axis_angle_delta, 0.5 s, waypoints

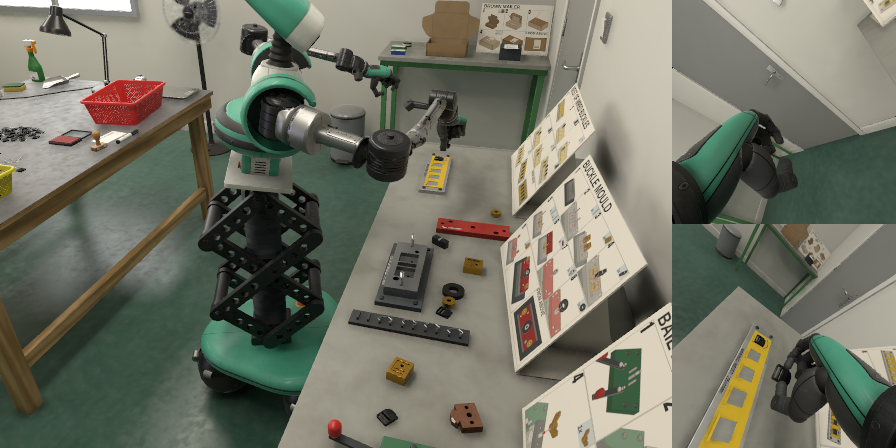R 542 -8 103, 12 5 -99, 45 89 10, 11, tips 18 29 107, 18 64 108, 6 45 65, -10 41 57, -22 42 52. L 442 468 128, 37 24 -90, -92 -4 -39, 14, tips 17 -27 106, 17 -67 108, 6 -44 74, -10 -40 66, -21 -39 60. Base. Camera 92 -1482 731, 7 86 -51, 100 -8 -1

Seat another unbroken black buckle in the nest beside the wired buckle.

right position: 0.1 6.4 -6.6; rotation: -0.29 0.61 0.74 9.1; gripper: 0.0; thumb: -0.1 0.2 -0.1; index: 0.1 -0.4 -0.2; middle: 0.0 -0.1 0.1; ring: 0.1 -0.1 0.1; little: 0.0 0.0 0.0
left position: -0.1 -0.1 0.0; rotation: 0.29 0.11 -0.95 0.9; gripper: 1.4; thumb: 0.0 0.0 0.0; index: 0.0 -0.1 0.0; middle: 0.0 0.0 -0.1; ring: 0.0 0.0 0.0; little: 0.0 0.0 0.0
base: 0.0 0.0 0.0
